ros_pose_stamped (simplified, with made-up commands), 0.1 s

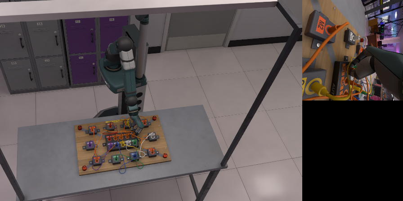R 120 511 56, 47 21 -86, -53 84 -9, 0, tips 12 38 123, 17 58 125, 7 45 63. Base. Camera 693 1546 1846, -35 -54 -77, -89 44 10
pose: {position: {x: 0.1199, y: 0.5113, z: 0.0561}, orientation: {x: -0.279, y: 0.922, z: 0.031, w: 0.267}}
gripper: {position: 0.0000}
thumb: {thumb_x: 0.0121, thumb_y: 0.0376, thumb_z: 0.1232}
index: {index_x: 0.0165, index_y: 0.0575, index_z: 0.1252}
middle: {middle_x: 0.0067, middle_y: 0.0452, middle_z: 0.0630}
base: {forward: 0.0000, left: 0.0000, turn_left: 0.000}

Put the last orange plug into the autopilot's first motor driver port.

pose: {position: {x: 0.1230, y: 0.5090, z: 0.0489}, orientation: {x: -0.279, y: 0.923, z: 0.026, w: 0.265}}
thumb: {thumb_x: 0.0166, thumb_y: 0.0532, thumb_z: 0.1174}
index: {index_x: 0.0190, index_y: 0.0408, index_z: 0.1189}
middle: {middle_x: 0.0066, middle_y: 0.0455, middle_z: 0.0626}
base: {forward: 0.0001, left: 0.0000, turn_left: 0.000}
